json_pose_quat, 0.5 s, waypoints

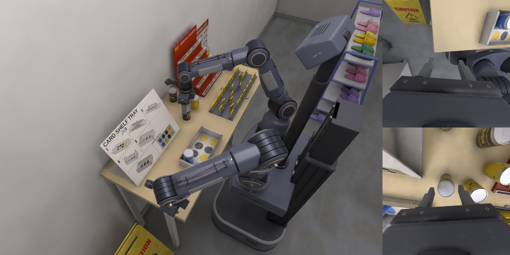R 489 13 913, 0 0 -100, 25 -97 0, 60. L 250 475 959, -1 -26 -97, -6 -96 26, 60. Base. Camera 35 755 1851, 31 -53 -79, -88 -48 -2
{"right": {"position": [0.489, 0.013, 0.913], "rotation": [0.001, -0.992, -0.128, -0.002], "gripper": 0.060}, "left": {"position": [0.250, 0.475, 0.959], "rotation": [0.130, 0.991, -0.033, -0.003], "gripper": 0.060}, "base": [0.000, 0.000, 0.000]}

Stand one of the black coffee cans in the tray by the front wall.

{"right": {"position": [0.489, 0.014, 0.892], "gripper": 0.020}}
